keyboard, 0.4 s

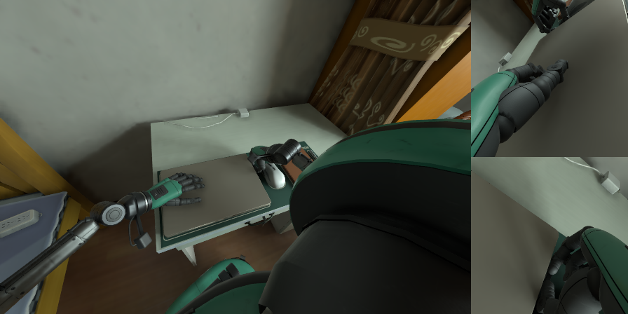R 128 515 405, -4 100 -2, -32 1 95, 3, tips 17 33 108, 18 57 108, 6 45 63, -10 43 56, -22 42 51. L -129 526 252, 25 93 27, -66 37 -65, 25, tips 69 -88 87, 31 -123 114, 6 -132 120, -20 -123 115, -44 -104 100. Base. Head -40 42. Camera 1269, 7 75 66, 100 -10 0

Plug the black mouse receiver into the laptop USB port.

R> z3 thumb -4 -29 20 index -5 22 16 L> x15 ring 0 2 0
